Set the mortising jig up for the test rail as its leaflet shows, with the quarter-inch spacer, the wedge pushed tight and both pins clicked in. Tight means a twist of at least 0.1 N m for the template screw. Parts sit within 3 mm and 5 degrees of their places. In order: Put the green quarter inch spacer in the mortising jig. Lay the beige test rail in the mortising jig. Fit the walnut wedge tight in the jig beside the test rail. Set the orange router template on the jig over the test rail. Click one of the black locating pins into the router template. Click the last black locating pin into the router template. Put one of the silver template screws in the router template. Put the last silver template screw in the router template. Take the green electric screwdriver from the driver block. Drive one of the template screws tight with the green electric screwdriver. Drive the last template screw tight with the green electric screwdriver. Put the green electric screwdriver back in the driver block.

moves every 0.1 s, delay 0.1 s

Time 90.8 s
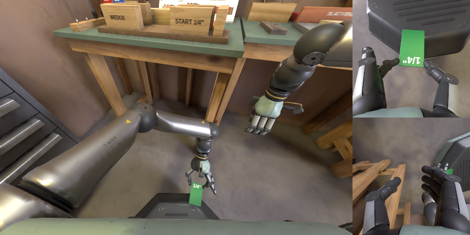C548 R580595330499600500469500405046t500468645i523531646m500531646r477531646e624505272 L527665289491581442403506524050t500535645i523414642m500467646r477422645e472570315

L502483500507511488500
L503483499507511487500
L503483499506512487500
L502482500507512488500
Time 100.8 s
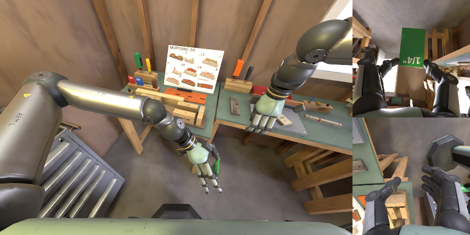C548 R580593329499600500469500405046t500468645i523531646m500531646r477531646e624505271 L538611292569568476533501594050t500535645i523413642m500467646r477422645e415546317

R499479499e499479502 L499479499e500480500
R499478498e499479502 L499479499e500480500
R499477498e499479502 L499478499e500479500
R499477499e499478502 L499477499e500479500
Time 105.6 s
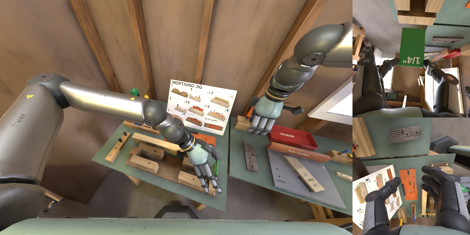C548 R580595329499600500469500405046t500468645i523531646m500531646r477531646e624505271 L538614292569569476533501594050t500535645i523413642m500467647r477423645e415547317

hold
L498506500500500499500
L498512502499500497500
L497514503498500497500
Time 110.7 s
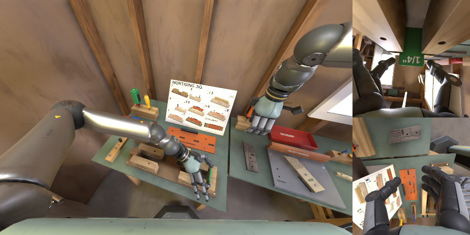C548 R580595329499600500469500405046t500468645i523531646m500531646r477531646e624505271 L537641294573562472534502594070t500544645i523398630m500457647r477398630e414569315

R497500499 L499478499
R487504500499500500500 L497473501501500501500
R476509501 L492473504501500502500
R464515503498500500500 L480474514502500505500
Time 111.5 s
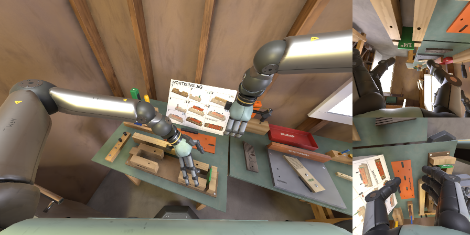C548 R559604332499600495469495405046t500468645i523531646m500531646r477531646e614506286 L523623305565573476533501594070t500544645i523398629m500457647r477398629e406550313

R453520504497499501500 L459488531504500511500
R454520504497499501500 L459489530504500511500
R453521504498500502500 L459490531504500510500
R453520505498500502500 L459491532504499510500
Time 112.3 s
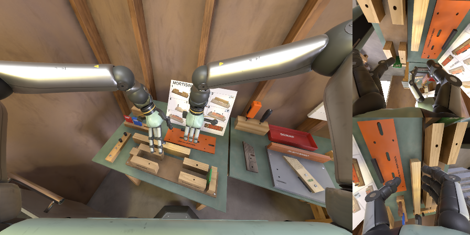C548 R518623336496599486470486406046t500468645i523531646m500531646r477531646e582518312 L486615332540591486532501595070t500544645i523398629m500457647r477398629e396530304

R455521504497500501500 L460492531504499511500e507482497
R454520505498500501500 L460492531504500511500
R455521504498500501500 L460492531504500511500
R457521504498500502500 L461492531504499511500
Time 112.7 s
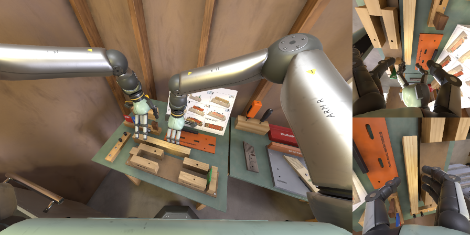C548 R497632338495598481471481406046t500468645i523531646m500531646r477531646e563525317 L468612347525596491531500595070t500544645i523398629m500457647r477398629e397521302

R459521504498500502500 L461493531504499511500
R465519503498500501500 L460494531504500511500
R473515502 L462495530504500510500
R483511501500500501500 L468495526504499509500
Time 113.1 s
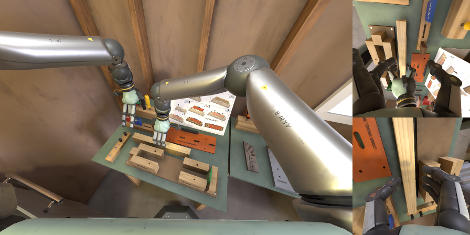C548 R480641339494597477471477407046t500468645i523531646m500531646r477531646e545536318 L450609360510599496530501595070t500544645i523398629m500457647r477398629e402517302

R491507499 L475497520503499508500
R498503499500500501500 L483500513502500506500
L490502508502500504500
L496501503
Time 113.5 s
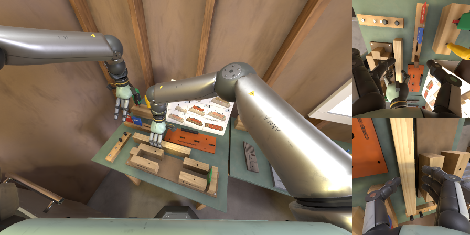C548 R476644340493597477471476407046t500468645i523531646m500531646r477531646e539540317 L439608368501600499530500595070t500544645i523398629m500457647r477398629e406515304

hold
hold
hold
R501499499
hold
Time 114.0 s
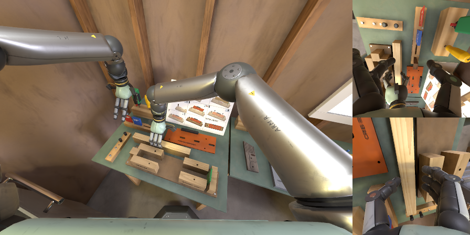C548 R476644340493597477471476407046t500468645i523531646m500531646r477531646e539540318 L438609369500600500530500596070t500544645i523398629m500457647r477398629e406516304

L503500499
L504500498
hold
hold
hold
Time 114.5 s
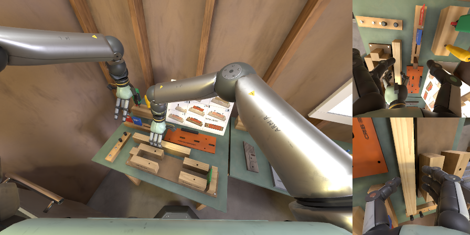C548 R476644340493597477471476407046t500468645i523531646m500531646r477531646e539540317 L439609369500600500530500596070t500544645i523398629m500457647r477398629e407516304

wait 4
R502500499
R503506501 Lt500496500m500504500
R505512502 Lt500493500m500507500
R504515501 L501499499t500489500m500510500
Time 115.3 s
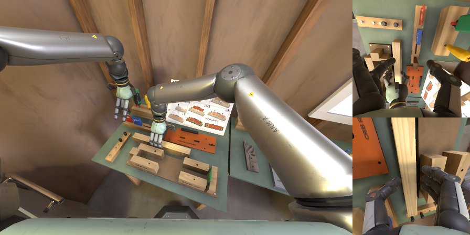C548 R477646340493597477471476407046t500468645i523531646m500531646r477531646e539541318 L439609369500600500530500596067t500543645i523398629m500458647r477398629e407516304

R502514500 Lt500488500m500512500
R501512498 Lt500488500m500512500
R501509498 Lt500496500m500506499r500501500
R501505498 Lt500487497i500504504m500520494r500503503
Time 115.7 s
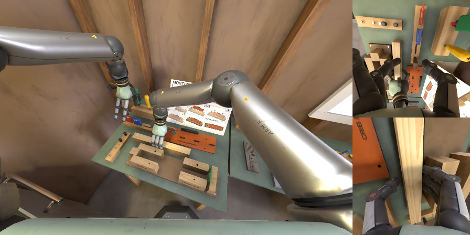C548 R477652341493597477471476407045t500468645i523531646m500531646r477530646e538545318 L439609369500600500530500596043t500531645i523398629m500471647r477398629e406516304

Lt500498500i500499500m500502500r500499499
Lt500496499m500504499r500499499
Lt500501501m500494503r500499499
Rt500501500i500499500m500499500r500499500 Lr500498498
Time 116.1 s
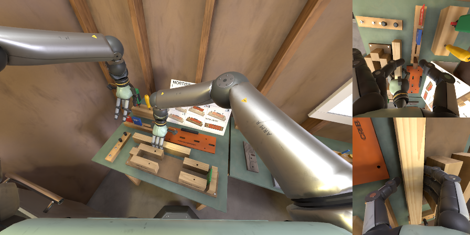C548 R477653341493597477471476407045t500468645i523531646m500531646r477530646e538546318 L439609369500600500530500596031t500526644i523398630m500478645r477399630e406516304

Rt500504500i500496500m500496500r500496500 Lr500497498
Rm500496500 Lr500497497
Rt500504500i500496500m500496500r500496500 Lm500499500r500498498
R501499499t500504500i500496500m500496500r500496500
Rt500504500i500501500m500501500r500501500
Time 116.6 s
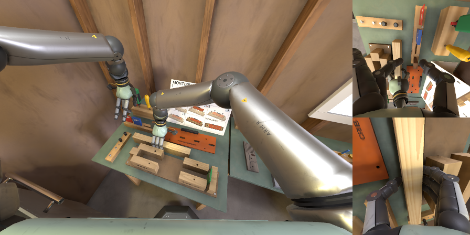C548 R477653341493597477471476407039t500471645i523528646m500528646r477527646e538546318 L439609369500600500530500596034t500527645i523398630m500475647r477398629e407516304

Rt500499500i500501500m500501500r500501500
Rt500510498i500495499m500495499r500495499
Rt500520493i500488497m500488497r500488497
Rt500528489i500484496m500484496r500484496
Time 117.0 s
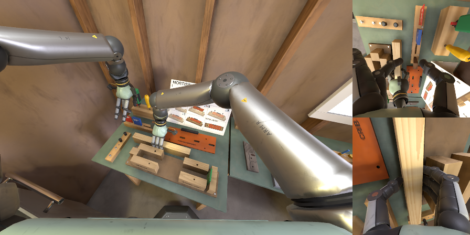C548 R477653341493597477471476407036t500474645i523528646m500527646r477527646e538546318 L439609369500600500530500596035t500527645i523398630m500475647r477397629e407516304

Rt500526489
Rt500526489i500484496m500484496r500484496
Rt500526489
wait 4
R503499499
hold
hold
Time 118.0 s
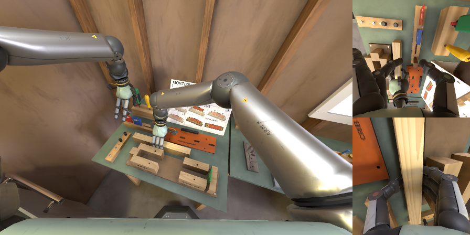C548 R478653341493597477471476407033t500475644i523526646m500526646r477525646e538546318 L439609369500600500530500596035t500527645i523398630m500475647r477397629e407516304

hold
R503489498
R505477498501500500500
R512466496503500499500e514472500
R519459492504500498500e522465499
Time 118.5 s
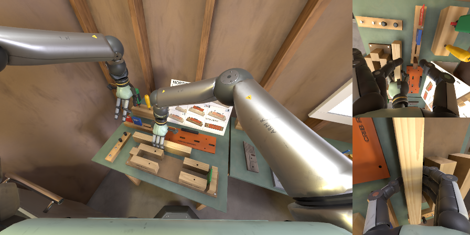C548 R479649340493597478471477407033t500475644i523526646m500525646r477525646e540543318 L439609369500600500530500596035t500527645i523398630m500475647r477397629e407516304

R523456486505500499500e529465498
R524458480505500499500e532467496
R523467471504500498500e529474495
R519475462504500498500e526479494
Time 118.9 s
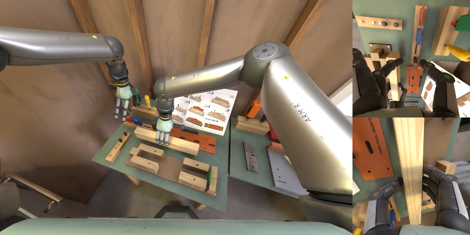C548 R487632336495599485471484406033t500475644i523526646m500525646r477525646e553527317 L439609369500600500530500595035t500527645i523398630m500475647r477397629e406516304

R513487455504500499500e518487495
R508496453503500499500e510495498
R505501458502500499500e502500500
R503503469502500499500e498500500
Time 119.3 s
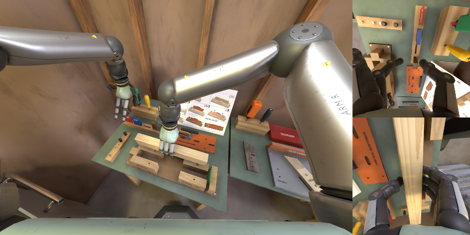C548 R493626320497600491470490405033t500475644i523526646m500525646r477525646e562521316 L438609369500600500530500596035t500527645i523398630m500475647r477397629e406516304

R503504479e498501500
R503503487
R503500494500500500500
R502498497
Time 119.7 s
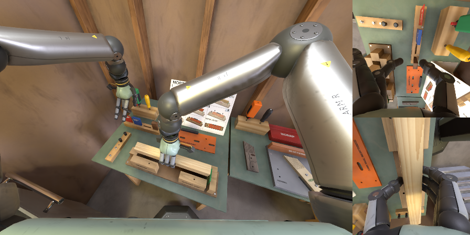C548 R495628308498600493470493405033t500475644i523526646m500525646r477525646e562521316 L439609369500600500530500596035t500527645i523398630m500475647r477397629e407516304

hold
hold
hold
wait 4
R499504498501500500500
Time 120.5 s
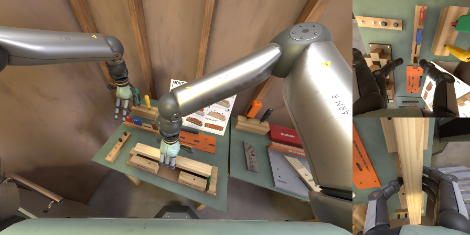C548 R495628308498600493470493405033t500475644i523526646m500525646r477525646e562521316 L439609369500600500530500596035t500527645i523398630m500475647r477397629e406516304

R498509497
R498509497
R500506498
R500503496
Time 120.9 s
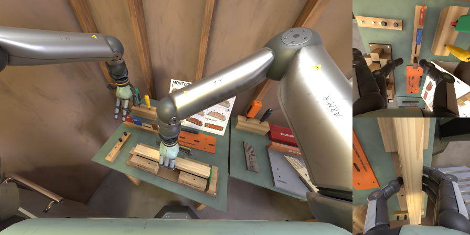C548 R494632307498600494470494405033t500475644i523526646m500525646r477525646e560523317 L439609369500600500530500596035t500527645i523398630m500475647r477397629e406516304

R500500495
R501499498496500501500
R502500501492500503500
R502502503490500504500
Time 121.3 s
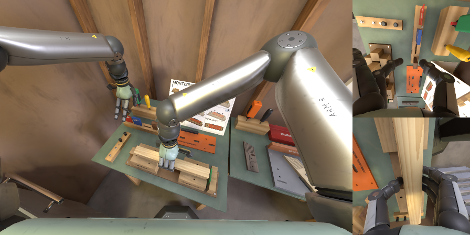C548 R494633306498600492470492405033t500475644i523526646m500525646r477525646e560525317 L439609369500600500530500596035t500527645i523398630m500475647r477397629e406516304

R502503503490500503500
R502505501493500502500
R502508500496500501500
R503515498
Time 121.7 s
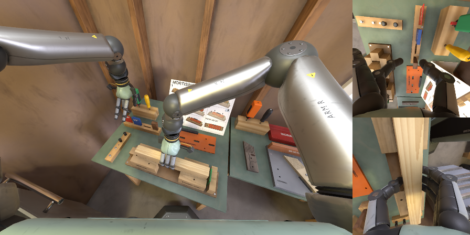C548 R494635308494598479471479407033t500475644i523525646m500525646r477525646e564529318 L438609369500600500530500596035t500527645i523398630m500475647r477397629e406516304

R504521498
R505523498e497513503
R505521497
R504515498
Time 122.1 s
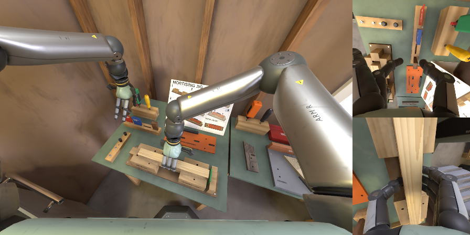C548 R496644308494597478471477407033t500475644i523525646m500525646r477525646e564535319 L439609369500600500530500596035t500527645i523398630m500475647r477397629e406516304

R503508498
R502503499
hold
R501499499
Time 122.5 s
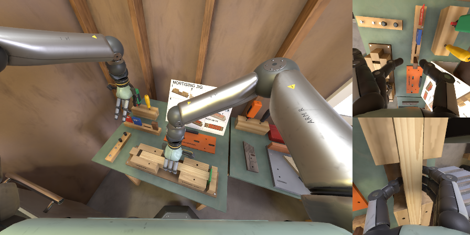C548 R496649308494597478471477407033t500475644i523525646m500525646r477525646e564538320 L439609369500600500530500596035t500527645i523398630m500475647r477397629e406516304

hold
R501500499t500520493i500489497m500489497r500488497
Rt500507498i500496499m500496499r500496499
R501499499t500499500i500501500m500501500r500501500
hold
Ri500501500m500501500r500501500
Rt500499500i500501500m500501500r500501500
Rt500497500i500503500m500503500r500503500
Rt500493500i500507500m500507500r500507500
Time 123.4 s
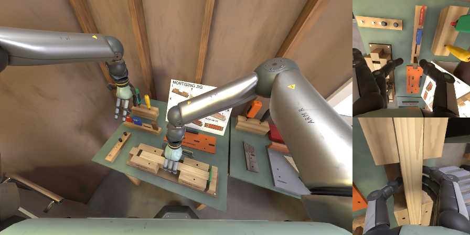C548 R496649308494597478471477407037t500472644i523528647m500527647r477527647e564538320 L439609369500600500530500596035t500527645i523398630m500475647r477397629e406516304

Rt500493500i500506500m500506500r500506500
Ri500503500m500504500r500504500
R501497499t500497500m500501500 L502500498
R501489499 L511507498499500500500
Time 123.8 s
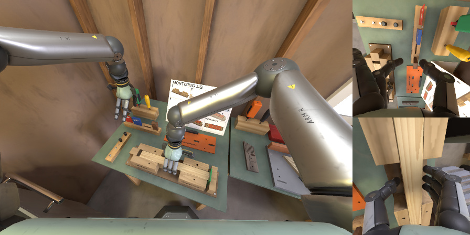C548 R496649308494597478471477407049t500466644i523533647m500533647r477533647e564538320 L439609369500600500530500596035t500527645i523398630m500475647r477397629e406516304

R501480500 L521516498e517508512
R504475505 L531525498498500501500
R507476512500499501500 L537530498498500501500
R514484527499499501500 L540534498498500501500
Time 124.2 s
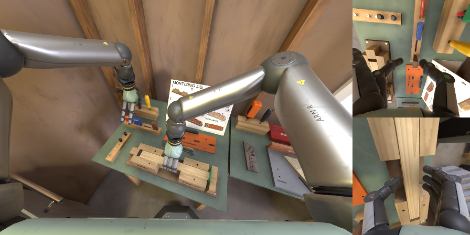C548 R497642309494597478471477407050t500465644i523533647m500533647r477533647e566533319 L446616369499600498530502595035t500527645i523398630m500475647r477397629e412519309

R520494539 L538534498498500501500
R522501545498500500500e505498499 L531533498498500500500
R522505546498499500500e499500500 L523530498499500500500
R521507547e494505502 L512527497
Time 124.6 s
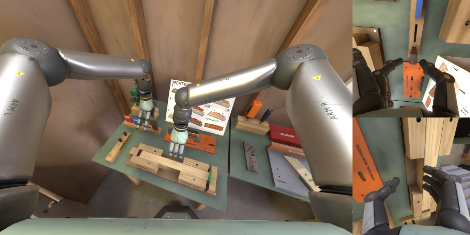C548 R504638324493597476472475407050t500465644i523533647m500533647r477533647e570530318 L461631369498600494530506595035t500527645i523398630m500475647r477397629e424528316

R521508545500499500500e491508503 L503521498500500500500e505522506
R521509545499499500500e486511504 L500514498
R521510545e484518505 L500509498
R521511545500500500500e482528506 L500504499
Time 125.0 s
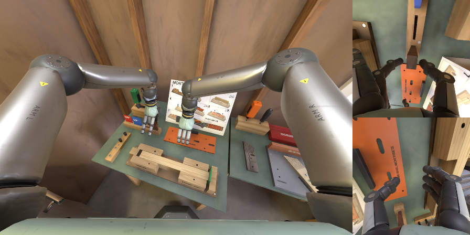C548 R513642345493596474473473408050t500465644i523533647m500533647r477533647e567533319 L465641369498600494530507595035t500527645i523398630m500475647r477397629e427536318

R521513544499499500500e474535507
R517512535499499501500e470533504
R513510527
R509509517
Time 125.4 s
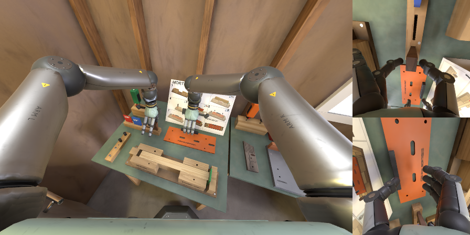C548 R521647364492596472475470408050t500465644i523533647m500533647r477533647e558545321 L465642368498600494530507595035t500527645i523398630m500475647r477397629e426537318

R505507508
R503504502
hold
R501499498
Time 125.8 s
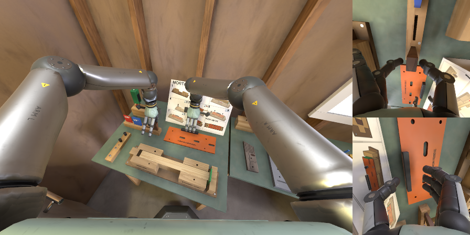C548 R524651370492596472475471408050t500465644i523533647m500533647r477533647e552551321 L465642368498600494530506595035t500527645i523398630m500475647r477397629e427537318

hold
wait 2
R501499497 L499499498
R500499496
hold
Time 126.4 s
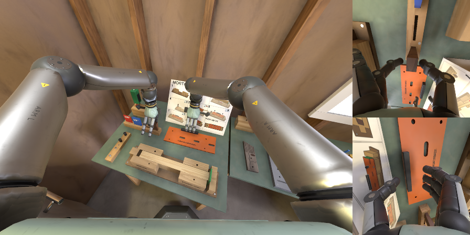C548 R524651370492596472475471408050t500465644i523533647m500533647r477533647e552550321 L465642368498600494530507595035t500527645i523398630m500475647r477397629e426537318

L500499499
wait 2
L500498499t500499500m500502500
L501497500t500495499i500501500m500509498r500502502
Lt500499500i500499499m500502500r500500501
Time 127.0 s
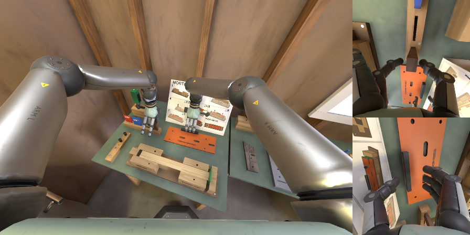C548 R524651370492596472475471408050t500465644i523533647m500533647r477533647e552550321 L464642369498600494530507595034t500527645i523398630m500475647r477397629e426537318

Lt500496499i500499499m500506498
Lt500500501m500497501
Li500496497
Lt500500501i500497497m500500501r500499499
Lt500496500i500498498m500504500
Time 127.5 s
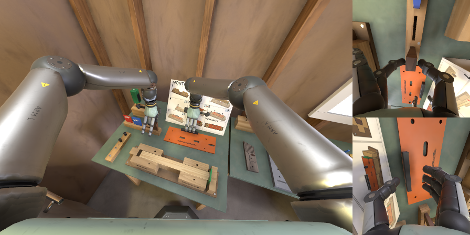C548 R524651370492596472475471408050t500465644i523533647m500533647r477533647e552550321 L465642369498600494530507595028t500525645i523400631m500478646r477399630e427537318

Lt500494500m500505500
Lm500505500
Lt500495500m500505500
Lt500495500m500505500
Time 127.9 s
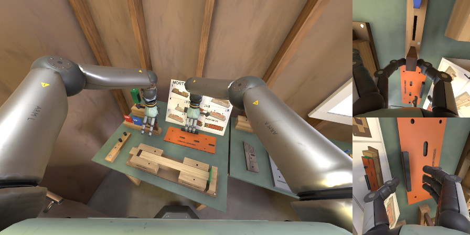C548 R524651370492596472475471408050t500465644i523533647m500533647r477533647e552550321 L465642369498600494530507595021t500521645i523398629m500482647r477399631e427537318

Lt500494498i500501501m500509497r500499499
Lt500484493i500505504m500524488r500501501
Lt500475487i500506505m500537477r500504504
Lt500473486i500506505m500539476r500507506
Lt500473486i500506505m500539476r500508506
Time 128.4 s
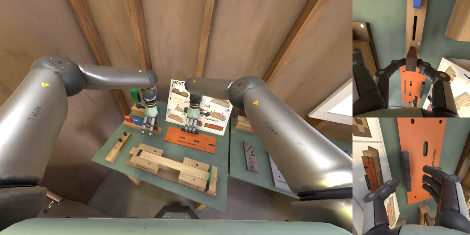C548 R524651370492596472475471408050t500465644i523533647m500533647r477533647e552550321 L465642369498600494530507595016t500518645i523401632m500484646r477401632e427537318

L500499498i500506505
Li500507505r500506504
Li500507504r500506504
Li500504503r500506504
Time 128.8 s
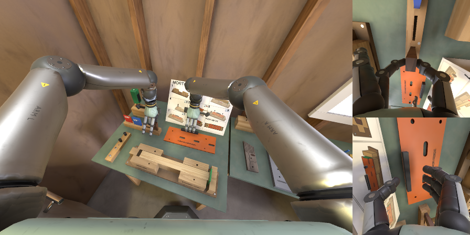C548 R524651370492596472475471408050t500465644i523533647m500533647r477533647e552550321 L465642369498600494530507595015t500517644i523408638m500484646r477409638e426537318

L500497499i500505503r500505503
L500489499i500506503
L500480498i500502501
L500476497500503500500i500502501r500502501
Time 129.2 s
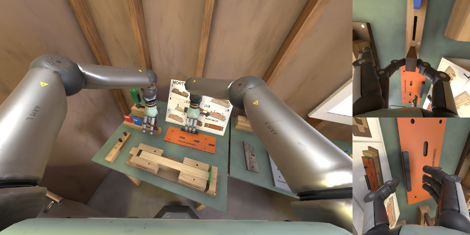C548 R524651370492596472475471408050t500465644i523533647m500533647r477533647e552550321 L465640369498600494530506595015t500517644i523415642m500484646r477415642e426536318

R501499497 L500476496500506500500i500503501r500502501
L498478492500511500500
L497481487501516500500
L495484483501518500500i500504502r500502501
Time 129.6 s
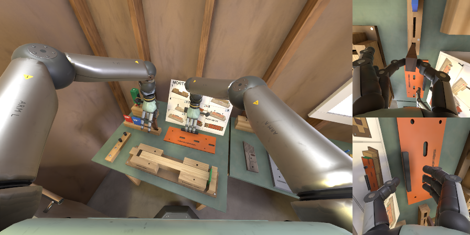C548 R524651370492596472475471408050t500465644i523533647m500533647r477533647e552550321 L464630367498600494539506592015t500517644i523419644m500484646r477417643e424529316

L494487481500517500500
L494488480500518500500
L494489480500518499500
L494490480500518499500
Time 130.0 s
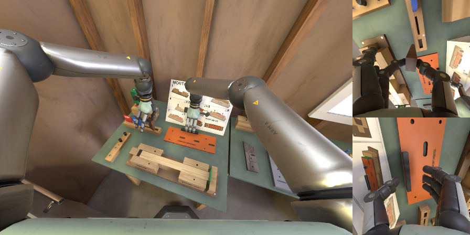C548 R524651370492596472475471408050t500465644i523533647m500533647r477533647e553550321 L462624360497600496562505578015t500517644i523422645m500484646r477418644e418522312

L494492479501518499500
L494492478501518500500
L493492478500517500500
L493493478500518499500
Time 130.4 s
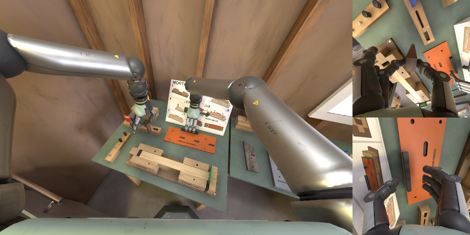C548 R524651370492596472475471408050t500465644i523533647m500533647r477533647e553550321 L459621352497600498581503559015t500517644i523423646m500484646r477418644e411518307

L494494478500518499500e488491490
L494496478500517499500
L494496478500517500500e486500492
L493496478500518500500e483506493
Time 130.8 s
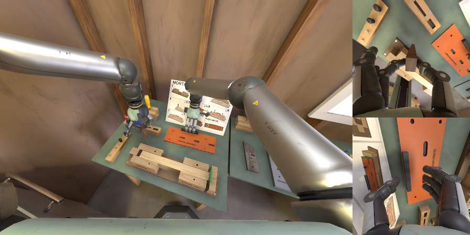C548 R524651370492596472475471408050t500465644i523533647m500533647r477533647e552550321 L456619342498600499594502535015t500517644i523423646m500484646r477418644e404514302

L493497479500518499500
L494498478500518499500
L494499478500517499500
L494500478499517499500
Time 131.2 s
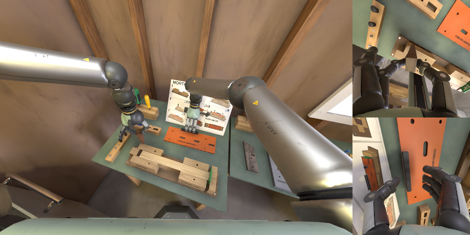C548 R524651370492596472475471408050t500465644i523533647m500533647r477533647e553550321 L453618333499600500600501508015t500517644i523423646m500484646r477418644e397515298

L494502479499517500500
L494504480500517500500
L495505483500515499500
L497504488500511499500
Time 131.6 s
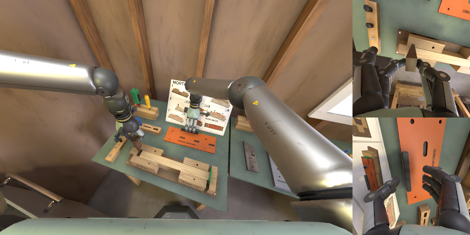C548 R524651370492596472475471408050t500465644i523533647m500533647r477533647e552550321 L450619325500600500598500482015t500517644i523423646m500484646r477418644e391515294

L499504493500507500500
Le499506503
L501500498500501500500
hold
